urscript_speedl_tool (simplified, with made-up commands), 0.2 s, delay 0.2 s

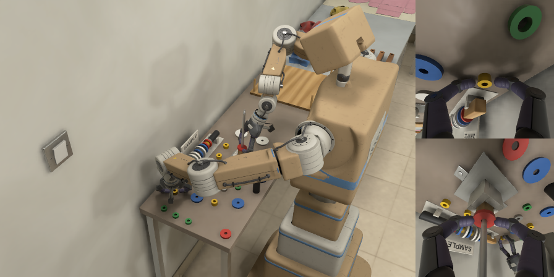R 113 1191 1362, -40 91 -7, 18 0 -98, 32, tips 0 -26 130, 0 23 130. L -153 1273 1208, 0 91 42, -100 0 -1, 31, tips 0 24 130, 0 -23 130. Base. Camera 1275, -1 64 77, 100 2 0

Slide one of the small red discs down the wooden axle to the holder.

right: speedl(in_tool([0.042, 0.000, -0.027, 0.00, 0.00, 0.00]), a=5)
right: rq_move(175)
right: set_thumb([0.000, -0.024, 0.003])
right: set_index([0.000, 0.024, 0.004])
left: speedl(in_tool([0.003, 0.000, -0.001, 0.00, 0.00, 0.00]), a=5)
left: rq_move(222)
left: set_thumb([0.000, -0.008, 0.000])
left: set_index([0.000, 0.019, 0.000])
set_base([0.000, 0.000, 0.00])
